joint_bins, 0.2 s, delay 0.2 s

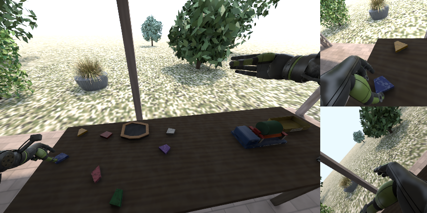R joints 65 49 -18 112 -114 67 -77, 533 -199 480, 40 90 -15, 91 -42 -8, 96, tips 15 -12 123, 21 106 124, 4 106 125, -13 107 122, -28 104 102. L joints -25 44 48 108 45 -71 42, 342 587 51, 27 -20 -94, -59 -80 0, 37, tips 15 -10 125, 15 -80 126, 6 -43 74, -10 -40 66, -21 -39 59. Torso joints 400. Base. Camera 108 11 567, 81 10 -58, 12 -99 0

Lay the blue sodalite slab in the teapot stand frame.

128 128 128 128 128 128 128 255 128 128 128 128 128 128 128 128 128 128 128 128 128 128 128 130 125 121 125 123 134 129 101 128 128 128 128 129 128 128 128 128 128 128 128 128 128 128 128 128 128 128
